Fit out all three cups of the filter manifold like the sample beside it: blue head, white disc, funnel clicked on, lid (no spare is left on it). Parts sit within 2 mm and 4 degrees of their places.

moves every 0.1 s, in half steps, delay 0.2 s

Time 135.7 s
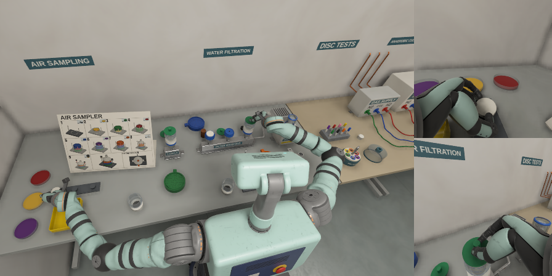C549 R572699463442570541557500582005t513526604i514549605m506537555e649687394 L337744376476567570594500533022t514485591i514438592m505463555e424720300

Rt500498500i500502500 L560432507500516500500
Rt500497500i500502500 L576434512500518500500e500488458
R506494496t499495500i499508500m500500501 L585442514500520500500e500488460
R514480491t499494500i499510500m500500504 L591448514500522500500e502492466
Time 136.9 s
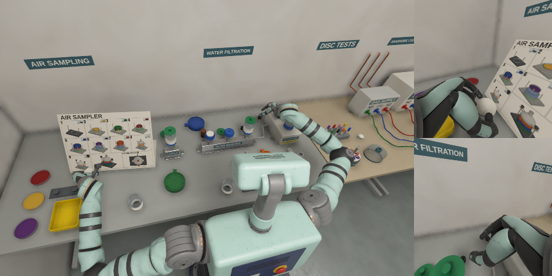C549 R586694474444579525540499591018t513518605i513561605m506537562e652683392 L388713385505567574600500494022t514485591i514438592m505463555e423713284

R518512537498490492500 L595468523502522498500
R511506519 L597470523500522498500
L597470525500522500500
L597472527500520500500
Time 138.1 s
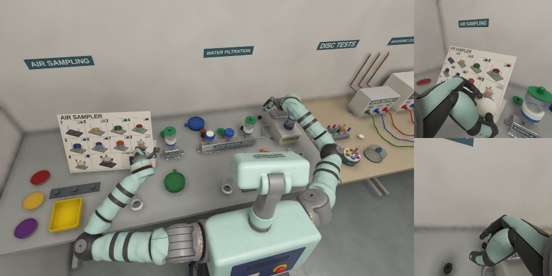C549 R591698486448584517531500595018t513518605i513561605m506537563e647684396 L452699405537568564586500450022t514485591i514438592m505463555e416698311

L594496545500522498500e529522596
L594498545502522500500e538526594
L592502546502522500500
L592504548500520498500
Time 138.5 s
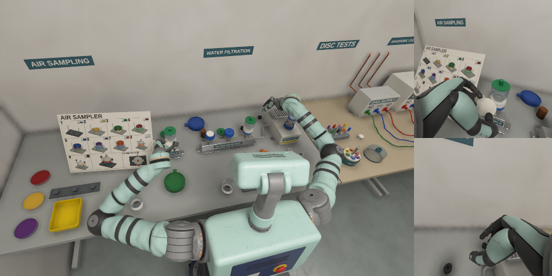C549 R591698486448584517531500595018t513518605i513561605m506537563e647684396 L473699415547567557578500437022t514485591i514438592m505463555e422702331

L590508550500520498500
L588512552502522500500
L587514554502522500500
L586516554500520498500
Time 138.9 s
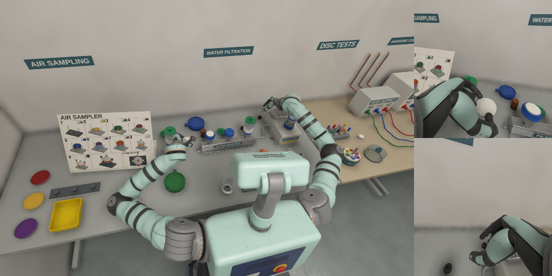C549 R592699486448584517531500595018t513518605i513561605m506537563e647684396 L493701426555567549567499426022t514485591i514438592m505463555e433707348

L584518554500520498500
L580520554502520500500
L574520552502518500500
L570522549502516498500
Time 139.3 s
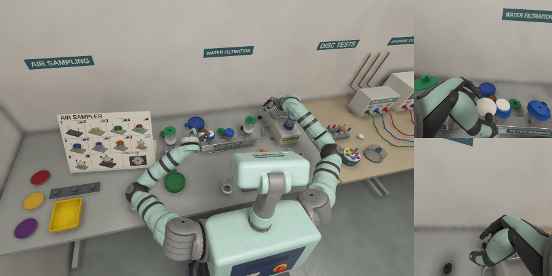C549 R592699486448584517531500595018t513518605i513561605m506537563e647684396 L512705438562568540555499416022t514485591i514438592m505463555e446710360

L562520545502516498500
L537510528502510500500
L512502509
hold
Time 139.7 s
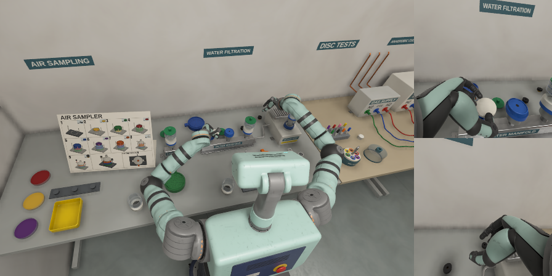C549 R592699486448584517531500595018t513518605i513561605m506537563e648684396 L526710448567567532544499410022t514485591i514438592m505463555e456711367

hold
hold
hold
hold
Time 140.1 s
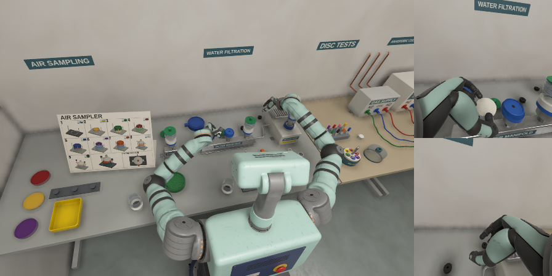C549 R592698486448584517531500595018t513518605i513561605m506537563e648684396 L527711449567567532544500410022t514485591i514438592m505463555e457711367

R496496496 L496496498
hold
hold
hold
hold
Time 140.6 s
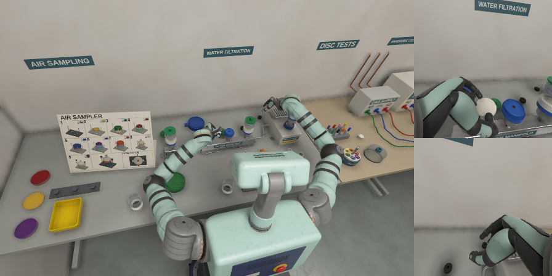C549 R591698486448584517531500595018t513518605i513561605m506537563e647684396 L526711449567567532544500410022t514485591i514438592m505463555e456711367

L520498507
L541498518
L553500523
L555504525
L549508520
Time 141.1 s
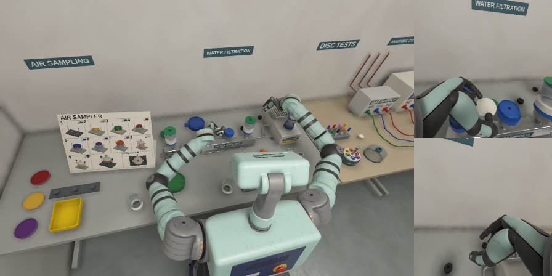C549 R591698486448584517531500595018t513518605i513561605m506537563e647684396 L532711452567567532544500410022t514485591i514438592m505463555e464710370

L539510516500500498500
L524512509e524496507
L512512503
L504512500
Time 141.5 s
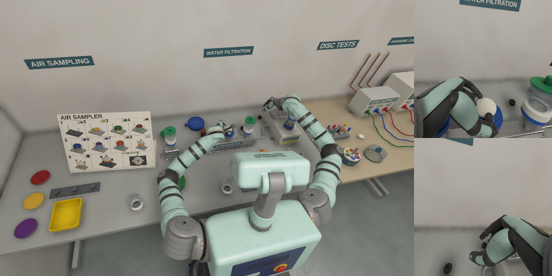C549 R592699486448584517531500595018t513518605i513561605m506537563e647684396 L543714457567567532543499410022t514485591i514438592m505463555e472709373

L500510498
R498496498 L498508498
L498506498
hold
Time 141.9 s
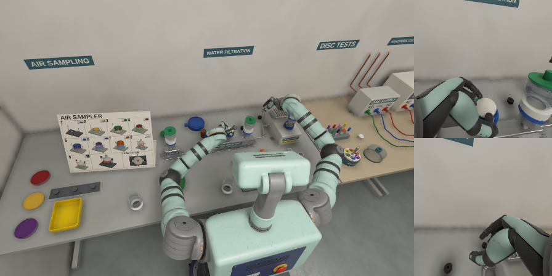C549 R591699486448584517531500595018t513518605i513561605m506537563e647684396 L544717457567567532544499410022t514485591i514438592m505463555e472710373

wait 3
L498496496
hold
L498496496
hold
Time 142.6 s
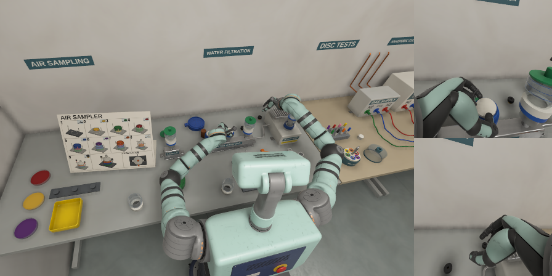C549 R591698486448584517530500595018t513518605i513561605m506537563e647684396 L544718457567567532544499410022t514485591i514438592m505463555e472711373

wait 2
Le484472509
Le471442515
Le471432515
Le477430513
Le485430513
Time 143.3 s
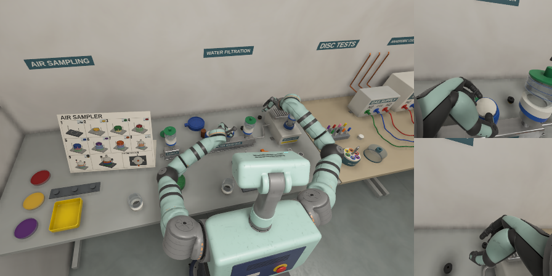C549 R591698486448584517530500595018t513518605i513561605m506537563e647684396 L544718457567567532544499410022t514485591i514438592m505463555e467701375

Le494448508
hold
hold
hold
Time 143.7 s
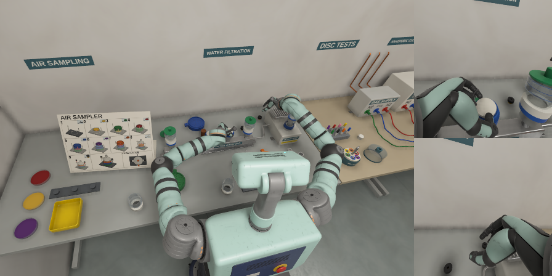C549 R591698486448584517531500595018t513518605i513561605m506537563e647684396 L544717457567567532544499410022t514485591i514438592m505463555e465690377

hold
L498498496t500498500i501503499
L498500496t500499500i500501500
Lt500501500i500499500
Lt500502500i500498500
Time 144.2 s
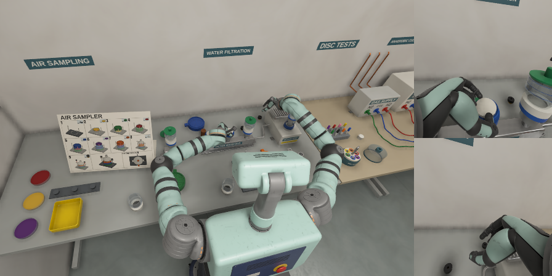C549 R591699486448584517530500595018t513518605i513561605m506537563e647684396 L544718457567567532544499410022t514485591i514438592m505463555e465691377

Lt499503500i499497500
L496494498t498504500i499496500
L486480491t498504500i499492500m500500502
L473464483500504500500t500501500i499496500m500500504
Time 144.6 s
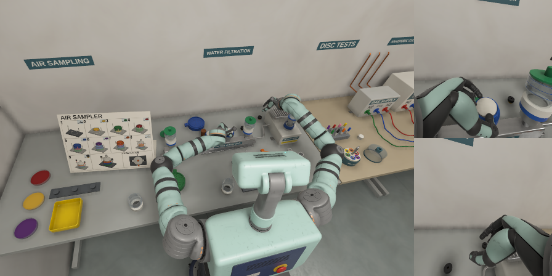C549 R591698486448584517531500595018t513518605i513561605m506537563e647684396 L544718457567567532543499410025t513487591i513436592m505463555e465691377

L461456468502516502500t501504502i500493503m500500505
L456460452502528502500t501509508i500491510m500500505
L463476436500534504500t500512512i500488513
L471494427500534504500t500510511m500500502e438478463
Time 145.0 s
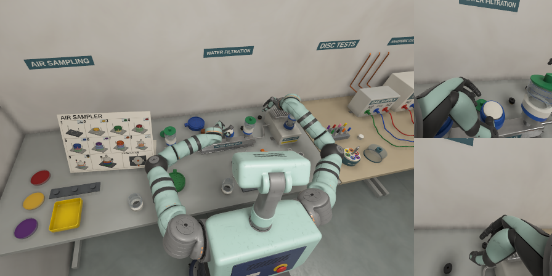C549 R591699486448584517530500595018t513518605i513561605m506537563e647684396 L538711452569567527536501407033t513491592i513428594m505463559e454686372

L480508423500534504500t502506506e446486463
L484514421498536504500t500501502m500500501
L486516421498536504500t499501500
L486518421500536504500
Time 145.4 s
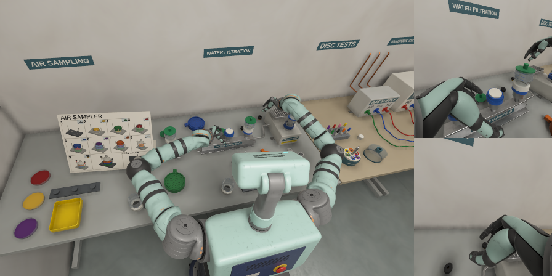C549 R591698486448584517530500595018t513518605i513561605m506537563e647684396 L532711436571570509511502401051t514503604i512418605m505463562e441683364

L486520419500536502500
L488518419498536502500
L488518419498536504500
L490518421500536504500
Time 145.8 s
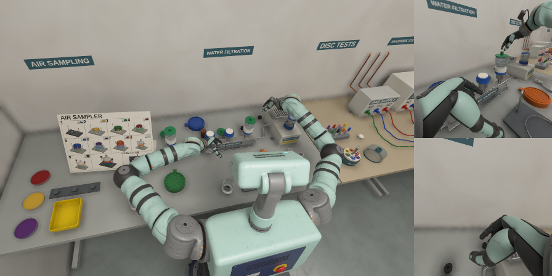C549 R591698486448584517530500595018t513518605i513561605m506537563e647684396 L529715418569571491485502401051t512504604i512418606m505463562e433681356

L490516423500534504500
L489516427500532504500
L493514440500528502500
L494510454498520502500
